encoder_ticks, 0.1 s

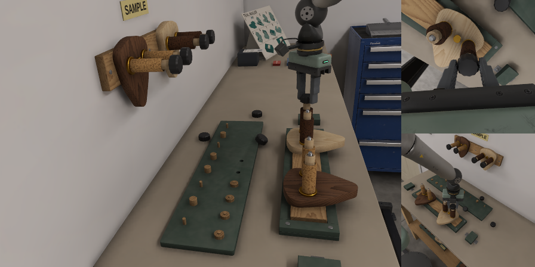R joints 45 14 23 124 -7 43 -59, 400 -158 155, 0 1 -100, 67 -74 0, 37. Torso joints 585. Base. Camera 430 763 482, 27 -87 -42, -96 -26 -9
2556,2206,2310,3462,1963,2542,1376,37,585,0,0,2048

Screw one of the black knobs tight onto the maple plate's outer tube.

2516,2202,2265,3463,1980,2537,1672,29,584,0,0,2048
